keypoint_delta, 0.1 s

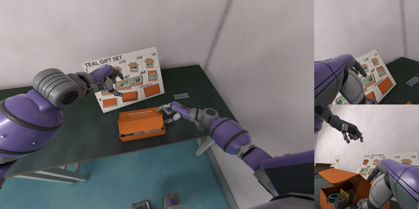R 24 529 321, -80 59 -8, -50 -60 62, 28, tips 15 18 124, 15 78 126, 7 44 65, -10 42 58. L -146 344 351, 36 89 27, 2 28 -96, 39, tips 15 -9 124, 15 -84 125, 6 -43 74, -10 -40 66. Base. Head -11 53. Camera 640, 0 80 60, 100 0 0

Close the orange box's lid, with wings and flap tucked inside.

R500501500489486513510512487t499508499i501492499m500500499r500501499 L546541500483504457475525469t500500500i499500500m500500500r500500500 B500500500 E500499
